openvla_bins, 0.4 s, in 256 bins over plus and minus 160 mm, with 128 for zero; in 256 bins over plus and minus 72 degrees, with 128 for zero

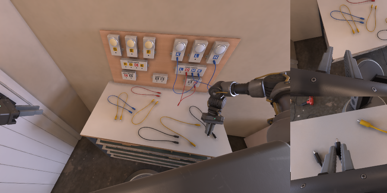R 404 227 699, -10 96 27, -99 -11 4, 12. L -477 60 483, 39 6 92, 82 44 -37, 25. Base. Head -13 50. Camera 746, 0 -64 -77

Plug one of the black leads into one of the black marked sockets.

71 102 128 133 158 182 1 128 128 128 128 128 128 59 128 128 128 128 128
